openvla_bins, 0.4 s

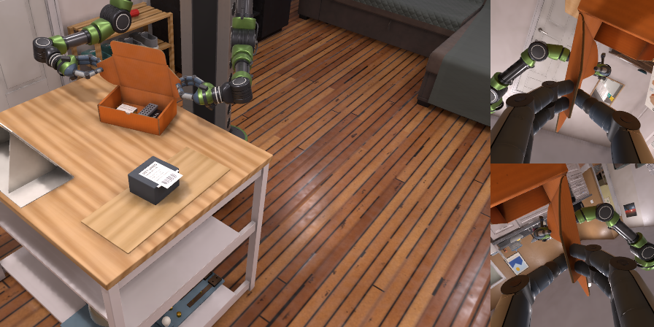R -553 -363 1795, 100 5 8, 1 -86 51, 0, tips 0 -9 144, 12 5 146, -12 9 146. L -236 -289 1735, -82 -37 43, -55 73 -41, 0, tips 0 7 145, 12 -6 146, -12 -9 146. Base. Camera 1051, 6 -78 -63

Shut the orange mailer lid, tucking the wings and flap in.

130 130 126 128 127 128 0 128 128 128 128 129 128 128 128 128 125 130 127 128 128 129 1 128 128 128 128 127 129 128 128 128 128 128 128
